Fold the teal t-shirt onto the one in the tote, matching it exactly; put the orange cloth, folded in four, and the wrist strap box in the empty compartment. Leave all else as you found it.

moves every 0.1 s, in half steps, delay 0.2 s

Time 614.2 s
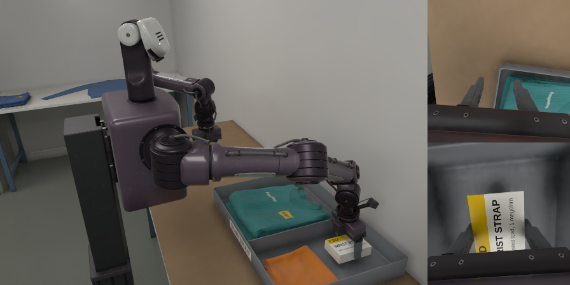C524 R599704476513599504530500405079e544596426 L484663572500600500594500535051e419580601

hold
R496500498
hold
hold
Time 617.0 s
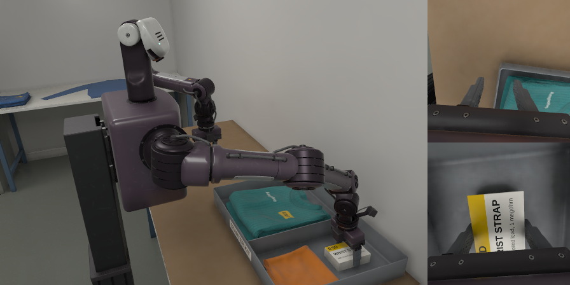C524 R599711476514599504530500405079e543601429 L484663572500600500594500535051e419580601

hold
hold
hold
hold
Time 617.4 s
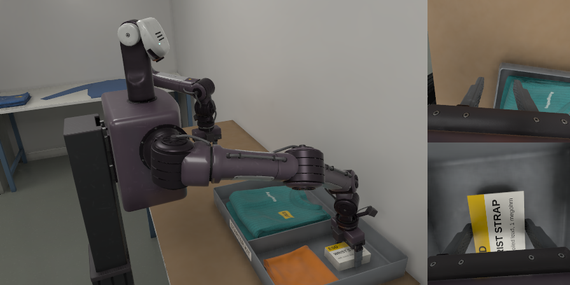C524 R599711476514599504530500405096e543601429 L484663572500600500594500535051e419580601

hold
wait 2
R498490497
R498478497500498500500
R498464497
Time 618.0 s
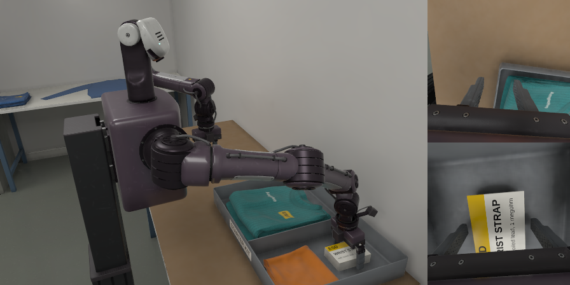C524 R599711476513599504530500405110e543601429 L484663572500600500594500535051e419580601

R495456496
R494446495
R492438496
R489434496
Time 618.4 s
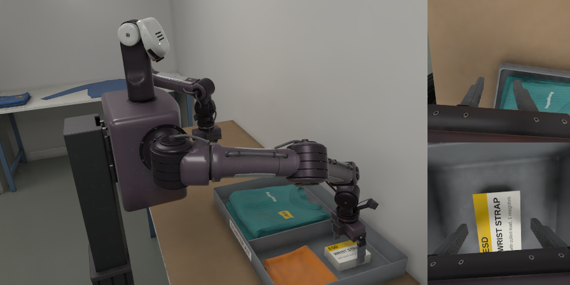C524 R598703475514599504531500405110e544597426 L484663572500600500594500535051e419580601

R487434493
R482434494
R479436493
R477438490
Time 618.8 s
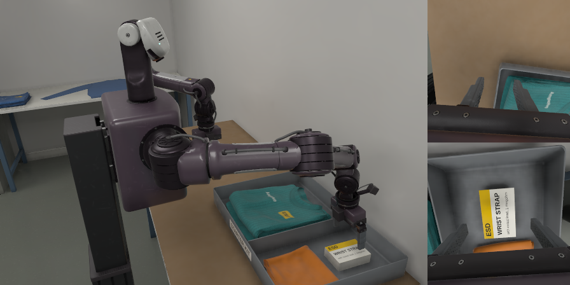C524 R596689475514599504531500405110e544588420 L484663572500600500594500535051e419580601

R474442490
R473446491502500499500
R471448489e492468476
R467450487502500499500
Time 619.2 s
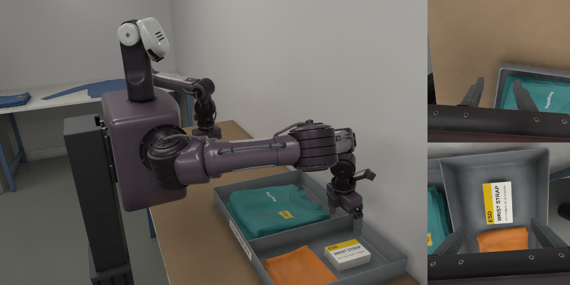C524 R591675473514599504531500405110e543580413 L484663572500600500594500535051e419580601

R463452488
R459454486500500497500
R456454486
R452458484500500497500
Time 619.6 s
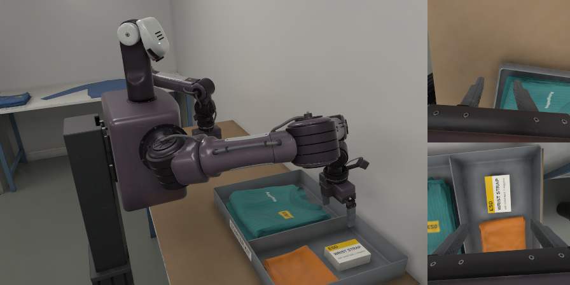C524 R584665471516599505531500405110e541574405 L484663572500600500594500535051e419579602

R448458482
R444460480502500499500
R442464481502500499500e479474470
R448470482500500497500e478466479
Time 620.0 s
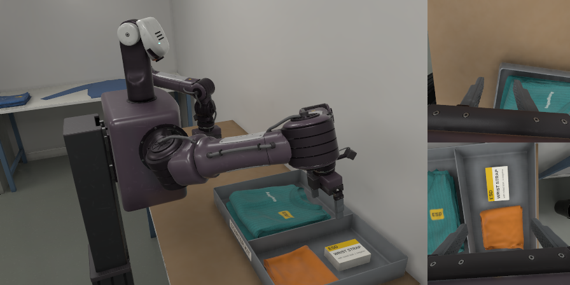C524 R573655468518598506531500405110e537570397 L484663572500600500594500535051e419579602

R455476484e482476484
R463482488500500500500e487486487
R474488492e492488493
R486494495e496492498
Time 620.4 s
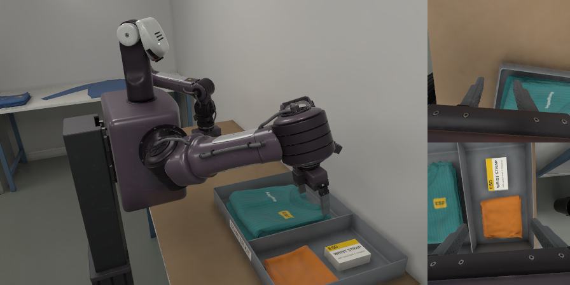C524 R563649464520598507531500405110e532565391 L484663572500600500594500535051e419579602

R495498496
hold
hold
hold
hold
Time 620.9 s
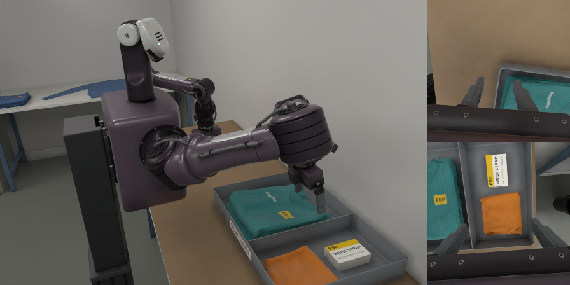C524 R560648464520598506531500405110e531563389 L484663572500600500594500535051e419579601

hold
hold
R497500500
hold
hold
R498498497
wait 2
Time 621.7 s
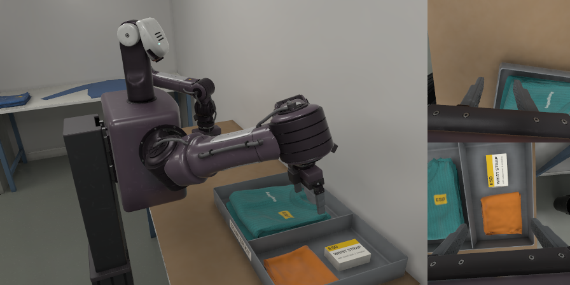C524 R560648464520598506531500405110e531563390 L484663572500600500594500535051e419579601

hold
hold
hold
hold
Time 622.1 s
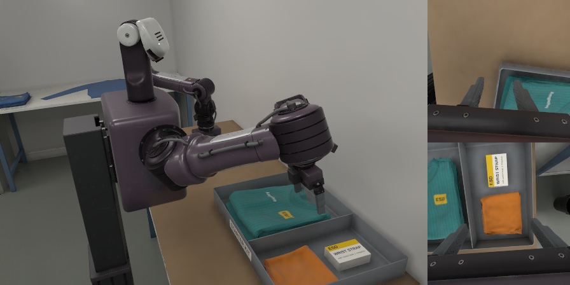C524 R560648464520598506531500405110e531563389 L484663572500600500594500535051e419579601

hold
hold
hold
hold
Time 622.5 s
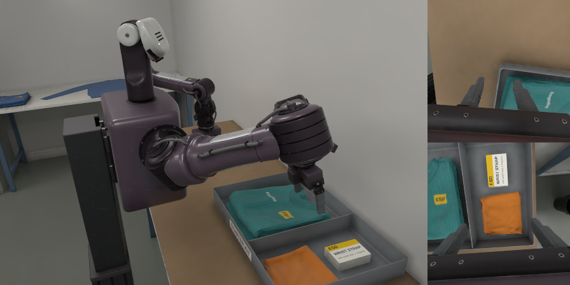C524 R560648464520598506531500405110e531563389 L484663572500600500594500535051e419579601

done
